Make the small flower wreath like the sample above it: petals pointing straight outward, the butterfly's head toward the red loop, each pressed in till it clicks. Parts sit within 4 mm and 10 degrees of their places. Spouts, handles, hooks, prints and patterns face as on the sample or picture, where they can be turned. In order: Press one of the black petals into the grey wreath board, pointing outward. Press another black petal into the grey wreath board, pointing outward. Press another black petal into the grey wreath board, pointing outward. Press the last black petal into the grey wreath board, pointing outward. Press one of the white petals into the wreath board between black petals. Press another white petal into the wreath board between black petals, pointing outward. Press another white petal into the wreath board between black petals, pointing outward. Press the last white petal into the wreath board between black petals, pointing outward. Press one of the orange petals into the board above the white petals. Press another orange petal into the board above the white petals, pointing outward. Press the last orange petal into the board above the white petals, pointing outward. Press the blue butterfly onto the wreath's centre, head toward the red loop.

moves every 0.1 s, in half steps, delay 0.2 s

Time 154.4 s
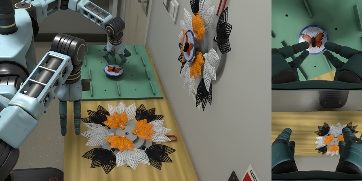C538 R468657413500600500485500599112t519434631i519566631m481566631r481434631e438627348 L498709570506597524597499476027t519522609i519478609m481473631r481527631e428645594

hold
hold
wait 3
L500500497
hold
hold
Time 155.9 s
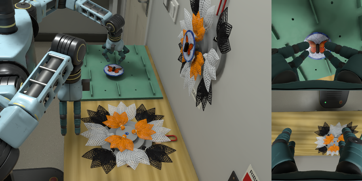C538 R468657413500600500485500599112t519434631i519566631m481566631r481434631e438627348 L497710573505597523598500480027t519522609i519478609m481473631r481527631e427645594

L500544500
L500532500
hold
L499508499
hold
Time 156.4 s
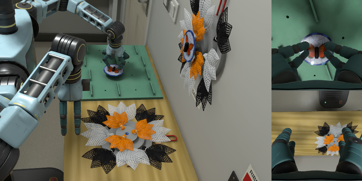C538 R468657413500600500485500599112t519434631i519566631m481566631r481434631e438627348 L498718573505597524598500481027t519522609i519478609m481473631r481527631e429647594

hold
hold
Lm500509501r500492502
Lm500514498r500487498
Lm500514498r500486498
Lm500515496r500485496
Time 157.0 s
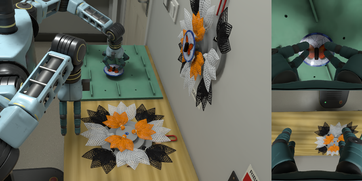C538 R468657413500600500485500599112t519434631i519566631m481566631r481434631e438627348 L498719573505597524598500481027t519522609i519478609m481476631r481524631e429648594

Lm500514496r500486496
Lm500513496r500487496
Lm500513495r500486495
Lm500514495
hold
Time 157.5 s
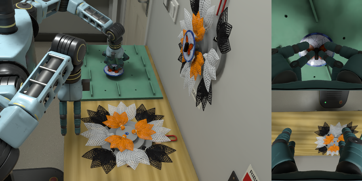C538 R468657413500600500485500599112t519434631i519566631m481566631r481434631e438627348 L498719573505597524598500481027t519522609i519478609m481488630r481511630e429648594

hold
L497480500
L499456496
L503422476500508500500
L511398450500516500500
L521404410500530500500
L530424375500540500500e569478472
